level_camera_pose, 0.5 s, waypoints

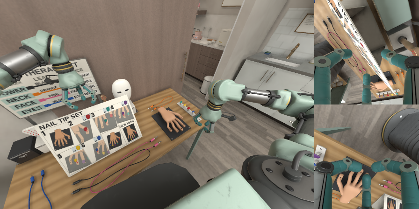R 250 469 336, 0 100 -1, -83 0 -55, 21, tips 0 -19 133, 16 10 133, -16 9 133. L -352 331 381, 7 99 -10, -55 12 82, 66, tips 0 41 147, 35 -20 147, -35 -20 147. Base. Head -23 42. Camera 1490, 0 67 74, 100 0 0
R562617334500600499417500445021t500500500i500500500m500500500 L412583345507599490445512582066t500500500i500500500m500500500 B500500500 E500500

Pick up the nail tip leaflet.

R562617334500600500417500445021i500501500m499500500 L412587344507599490445512582055t500492500i492504500m508504500
